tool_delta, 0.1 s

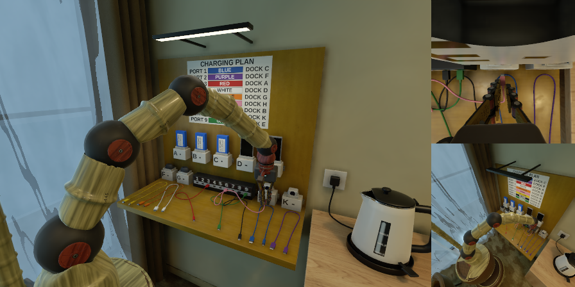R 227 502 863, 8 98 17, 91 0 -42, 11. Base. Camera 552, 0 26 97, 100 0 0

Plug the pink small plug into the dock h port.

R503500500500499502489 B500500500
